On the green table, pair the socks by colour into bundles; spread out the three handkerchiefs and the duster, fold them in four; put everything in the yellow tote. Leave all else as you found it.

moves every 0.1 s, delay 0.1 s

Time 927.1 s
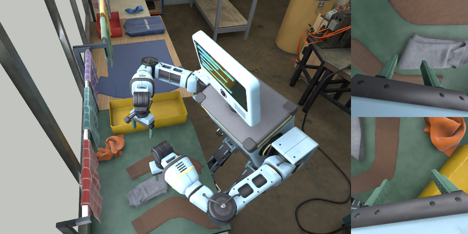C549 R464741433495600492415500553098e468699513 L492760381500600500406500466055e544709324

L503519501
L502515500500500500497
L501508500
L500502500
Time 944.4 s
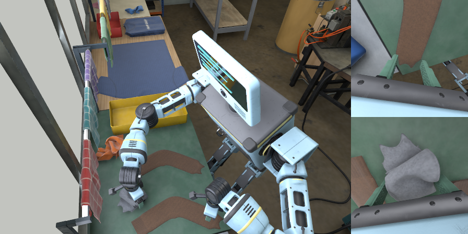C549 R459773361499600500439499579097e470712437 L542756339500600500537500593053e601707289

hold
hold
R500501500
R500502500500500500490
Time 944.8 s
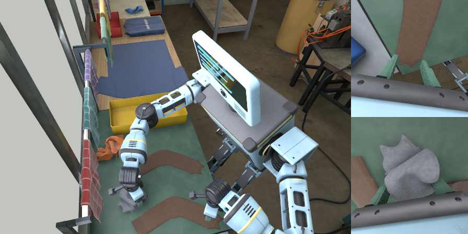C549 R459773361499600500439499579083e470712437 L542756339500600500537500593053e601707289

R500502500500500500490
R500502500500500500495
R500502500
R500502500
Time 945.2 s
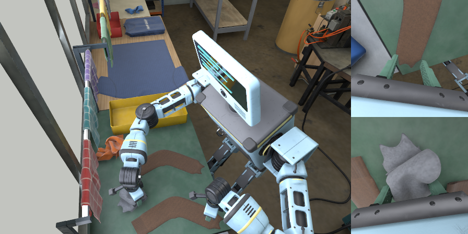C549 R459773361500600500439499579068e470712437 L542756339500600500537500593053e601707289

R500503500
R500502500500500500490
R500502500500500500490
R499502501500500500497
hold
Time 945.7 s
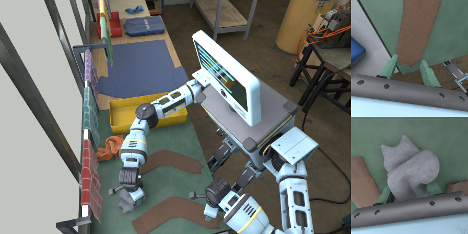C549 R459773361500600500439500579058e470713437 L542756339500600500537500593053e601707289

hold
R500502500
R500502500501500500490
R500502500500500500490
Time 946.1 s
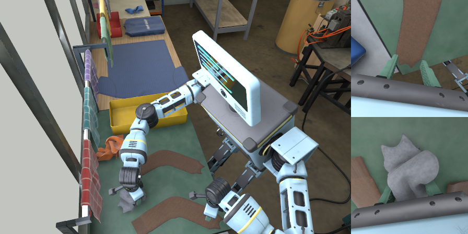C549 R459773361500600500439500579049e470713437 L542756339500600500537500593053e601707289

R500503500500500500495
R500502501
hold
hold
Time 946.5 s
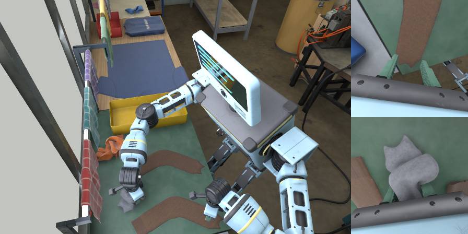C549 R459773361500600500439500579041e470712437 L542756339500600500537500593053e601707289

R500502500500500500490
R500502500500500500490
R500502500500500500495
hold
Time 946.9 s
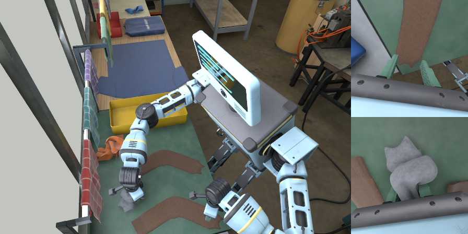C549 R459773361499600500439500579029e470712437 L542756339500600500537500593053e601707289

hold
hold
R500502500500500499490
R500502500500500499490
R500503501500500500490
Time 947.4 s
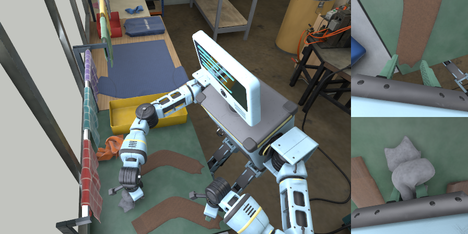C549 R459773361500600500439500579023e470712437 L542756339500600500537500593053e601707289

R500502501500500500490
R500502500501500500490
hold
R500502500500500500490
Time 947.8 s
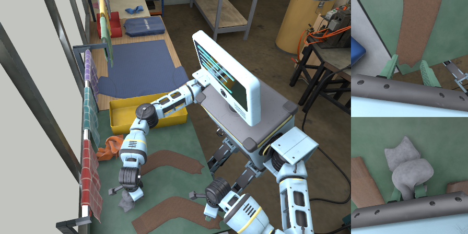C549 R459773361500600500439500579019e470712437 L542756339500600500537500593053e601707289

R500502501500500500490
R500502500500500500491
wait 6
R501493501500501500500
R502485502499501501500
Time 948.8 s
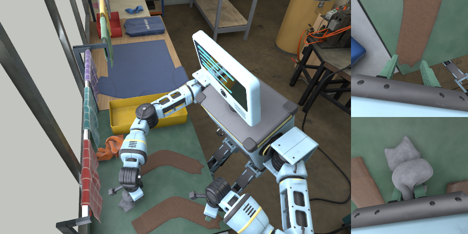C549 R459773361500600500439500579018e470712437 L542756339500600500537500593053e601707289

R503475505498502502500
R503468508498502503500
R503466511498502503500
R504469514498503502500
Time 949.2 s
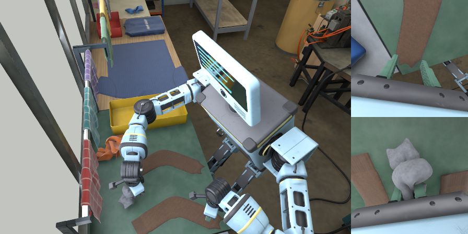C549 R460764363497600498441500581018e468708441 L542756339500600500537500593053e601707289

R504474520498503502500
R503478526499504502500
R502481533500504501500
R502483538500504501500
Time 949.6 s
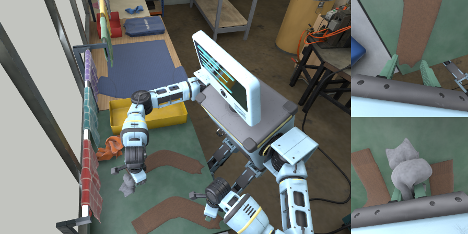C549 R461752372493600495445500583018e463703451 L542756339500600500537500593053e601707289

R501485542499504501500
R500487545499504501500
R499489547500504501500
R497492546500505502500
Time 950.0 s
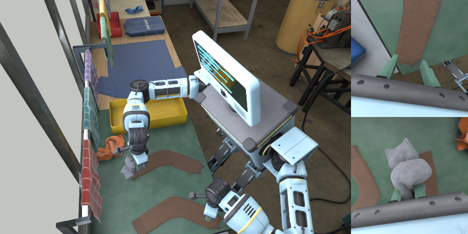C549 R462745389490599494449501586018e460700469 L542756339500600500537500593053e601707289

R496495544500505502500
R495498542500504501500
R494500541500504500500
R493500541500505500500
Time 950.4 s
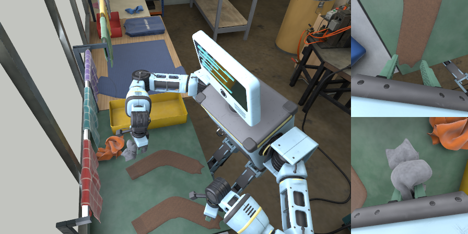C549 R460742409487599494455500589018e460700488 L542756339500600500537500593053e601707289

R493500541500505501500
R492501541500505501500
R492501542500505501500
R491500542500504500500e519496540
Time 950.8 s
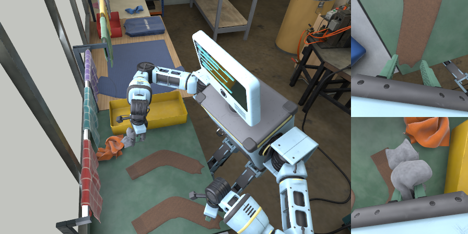C549 R456743426486599494461500592018e465700506 L542756339500600500537500593053e601707289

R491500541500504500500e521495539
R490499541500505501500
R489500541500505501500
R488500540500505501500
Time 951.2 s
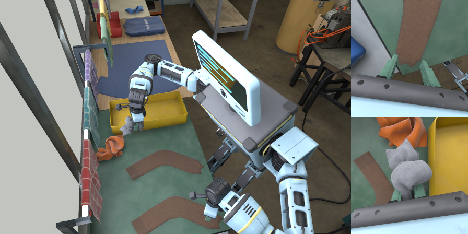C549 R453743442485599494465500594018e474699523 L542756339500600500537500593053e601707289

R487501540500504501500
R486503541500504500500
R485506543
R485509543501503500500
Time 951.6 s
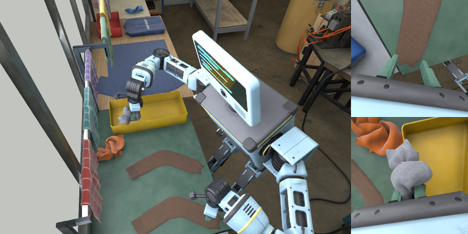C549 R446743462484599495472500596017e484698535 L542756339500600500537500593053e601707289

R485512542501503500500
R485514539500503500500
R487515535500503501500
R488517529500503501500
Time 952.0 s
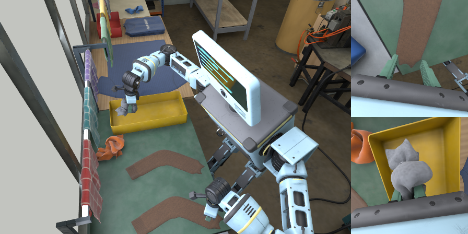C549 R439748479484599496475500597017e494697544 L542756339500600500537500593053e601707289

R490523523501502499500
R491528517
R492532513500501499500
R494533510500501498500
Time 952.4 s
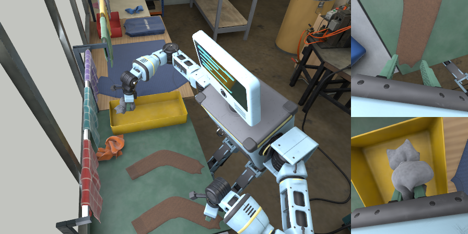C549 R435758490484599497477500597017e497697546 L542756339500600500537500593053e601707289

R495528506
R497521502
R499511501
hold
